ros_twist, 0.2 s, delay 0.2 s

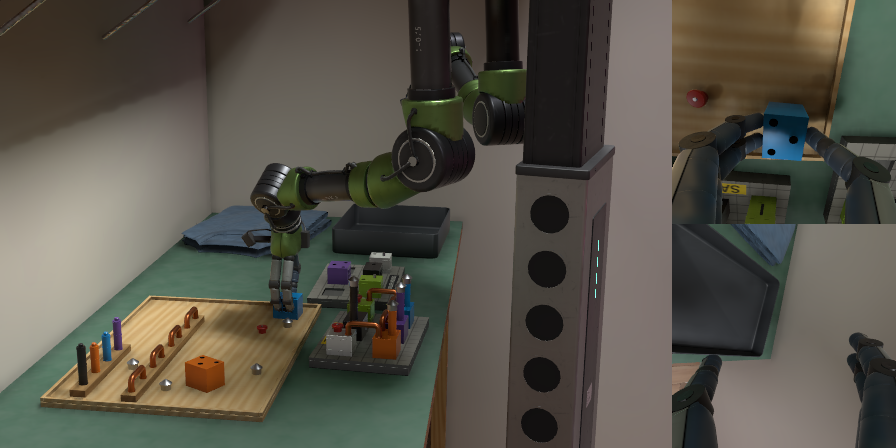R 320 -512 1095, 48 -57 -67, 43 -51 74, 126, tips 0 -75 146, 12 74 147, -12 74 147. L 378 80 865, 0 0 -100, 20 -98 0, 39, tips 0 29 145, 12 -28 147, -12 -28 147. Base. Camera -454 1718 1481, 39 -88 -25, -91 -41 0

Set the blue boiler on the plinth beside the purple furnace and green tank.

right_twist: {linear: {x: 0.000, y: 0.000, z: 0.000}, angular: {x: 0.00, y: 0.00, z: 0.00}}
right_gripper: {position: 0.126}
right_thumb: {thumb_x: 0.000, thumb_y: 0.000, thumb_z: 0.000}
right_index: {index_x: 0.000, index_y: 0.000, index_z: 0.000}
right_middle: {middle_x: 0.000, middle_y: 0.000, middle_z: 0.000}
left_twist: {linear: {x: -0.002, y: -0.002, z: 0.037}, angular: {x: 0.00, y: 0.01, z: -0.09}}
left_gripper: {position: 0.020}
left_thumb: {thumb_x: 0.000, thumb_y: -0.007, thumb_z: -0.008}
left_index: {index_x: 0.000, index_y: 0.005, index_z: -0.002}
left_middle: {middle_x: 0.000, middle_y: 0.005, middle_z: -0.002}
cmd_vel: {linear: {x: 0.000, y: 0.000}, angular: {z: 0.00}}
